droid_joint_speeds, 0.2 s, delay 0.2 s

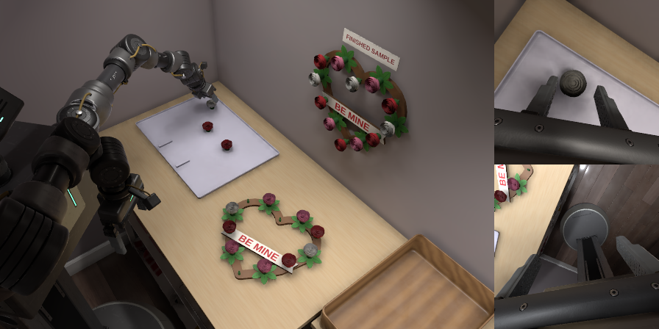R joints 135 0 -87 116 -69 41 -145, 316 21 418, 0 0 -100, 0 -100 0, 110. L joints 69 96 -119 59 -23 4 137, 204 940 71, 19 46 -87, 93 -37 0, 54. Torso joints 774. Base. Camera 700 -454 1190, -16 67 -72, 98 22 -2

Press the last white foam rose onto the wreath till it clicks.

[0.00, -0.01, -0.01, -0.02, 0.00, 0.00, -0.02, 0.00, 0.00, -0.02, -0.01, -0.02, 0.00, 0.01, 0.01, 0.51, 0.000, 0.000, 0.000, 0.00]
